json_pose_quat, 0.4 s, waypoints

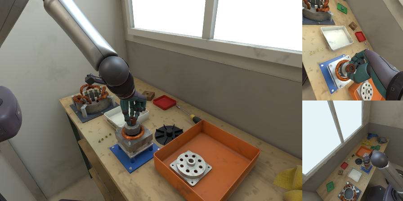R 463 -201 983, -11 -7 -99, 83 54 -14, 26, tips 15 26 124, 23 67 125, 5 67 125, -10 43 56, -22 42 51. Base. Camera 221 -652 1360, 51 69 -51, 78 -62 -5
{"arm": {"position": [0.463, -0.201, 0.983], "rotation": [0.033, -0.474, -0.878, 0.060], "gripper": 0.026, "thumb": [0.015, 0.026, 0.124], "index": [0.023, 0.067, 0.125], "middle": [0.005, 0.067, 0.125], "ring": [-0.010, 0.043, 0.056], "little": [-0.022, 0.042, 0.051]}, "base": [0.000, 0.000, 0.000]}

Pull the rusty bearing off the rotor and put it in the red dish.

{"arm": {"position": [0.460, -0.203, 0.984], "rotation": [-0.034, -0.474, -0.878, -0.063], "gripper": 0.013, "thumb": [0.018, 0.055, 0.113], "index": [0.021, 0.051, 0.120], "middle": [0.005, 0.052, 0.119], "ring": [-0.011, 0.043, 0.055], "little": [-0.021, 0.042, 0.050]}, "base": [0.000, -0.001, -0.001]}
